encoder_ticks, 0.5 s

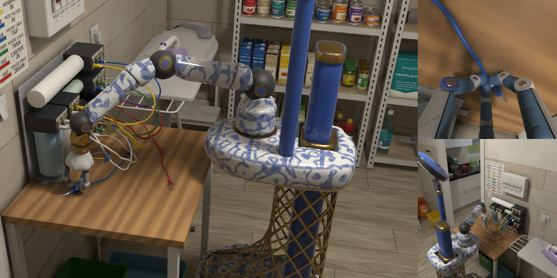R joints -16 71 27 59 143 -52 142, 621 285 14, 11 -1 -99, 9 100 0, 4, tips 0 -10 144, 8 6 144, -9 2 144. Torso joints 583. Base. Camera -54 1747 1075, 14 -87 -48, -98 -18 4
1869,2860,2352,2720,3673,1459,3664,4,0,-10,144,8,6,144,-9,2,144,583,0,0,2048

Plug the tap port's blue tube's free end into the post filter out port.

1882,2784,2367,2780,3683,1437,3675,0,0,-6,142,1,1,140,-1,1,140,583,0,0,2048
